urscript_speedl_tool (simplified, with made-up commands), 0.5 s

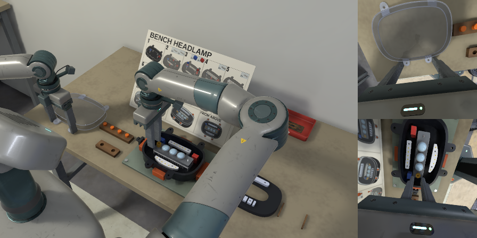R -68 781 697, 0 100 0, -54 0 -84, 23. L -408 826 814, 1 100 0, 84 -1 -54, 98. Camera 840, 1 70 72, 100 -2 0

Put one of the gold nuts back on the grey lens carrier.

right: speedl(in_tool([-0.002, 0.001, 0.000, 0.01, 0.00, 0.00]), a=5)
right: rq_move(255)
left: speedl(in_tool([0.000, 0.000, 0.000, 0.00, 0.00, 0.00]), a=5)
left: rq_move(81)
